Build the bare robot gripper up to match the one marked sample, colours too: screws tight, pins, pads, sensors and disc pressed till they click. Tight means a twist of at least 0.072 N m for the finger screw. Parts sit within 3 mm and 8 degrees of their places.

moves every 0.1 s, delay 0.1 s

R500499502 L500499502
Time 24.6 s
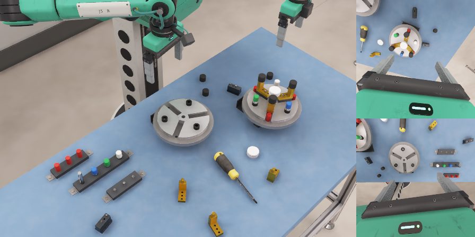C548 R493700470499600501439500421110e401655483 L586705514500600501562500579110e613663603

B498499494
B492496479
B485493462
B480491450
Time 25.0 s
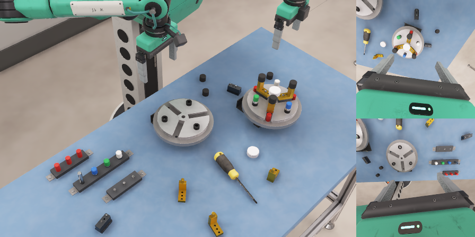C548 R485700470499600501435500424110e396655486 L581706510499600501565500576110e611663599

B480491448
B483492455
B489495471
hold
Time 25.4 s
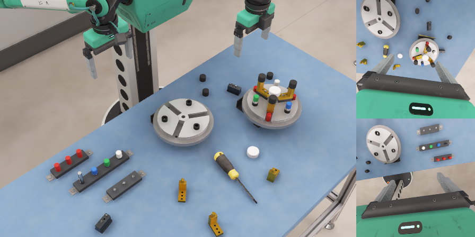C548 R454700474500600501425501434110e370655502 L554705500501600501575499566110e599663583

hold
hold
R497499501
hold
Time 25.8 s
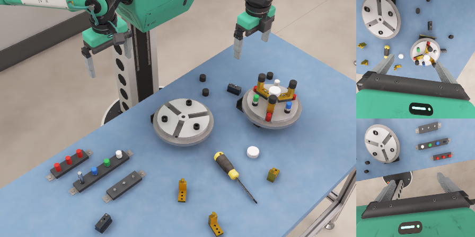C548 R454700474499600501425500434110e367655504 L555706499500600501575500566110e598664581

L497498502
hold
hold
hold
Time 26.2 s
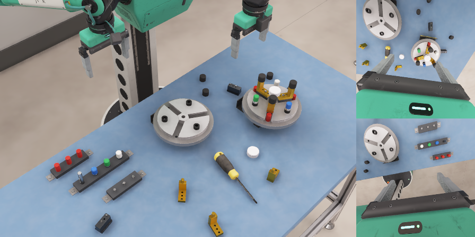C548 R454700474499600501425500434110e367655504 L554705499500600501576499566110e598664581

hold
L499505505500499500500
L499514510500498500500
L500528517500496500500
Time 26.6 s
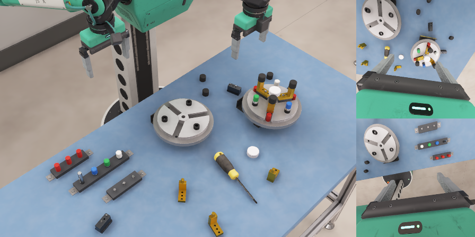C548 R454700474500600501425500434110e367655504 L554707500500600501575499566110e598664581

L500541523499494500500
L499551528499492500500
L498556531500492500460
L498558532500491500460e517522514
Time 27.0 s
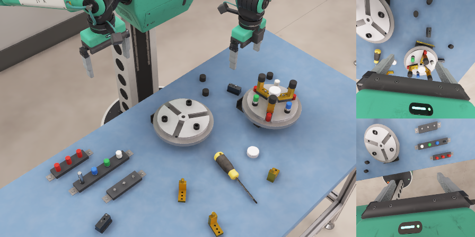C548 R454700474500600501425500434110e367655504 L553730512500600500567500574098e608674588

L498557532500491500460
L498555532500492501466
L498552529500492501500
L499544524500493500500
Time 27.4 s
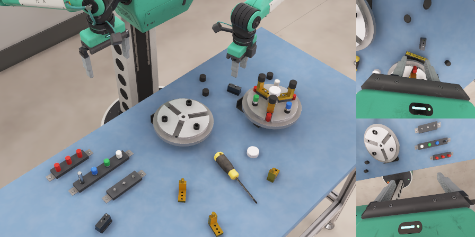C548 R454700474500600501425500434110e367655504 L553754525500600500557500582042e614685594

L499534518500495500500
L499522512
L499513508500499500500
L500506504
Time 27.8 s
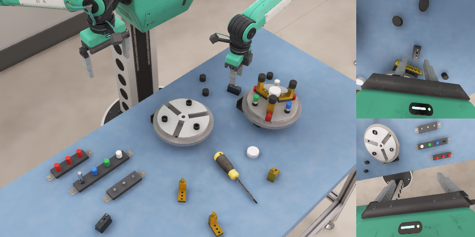C548 R454700474500600501425500434110e367655504 L552766530500600500552500585042e616690596

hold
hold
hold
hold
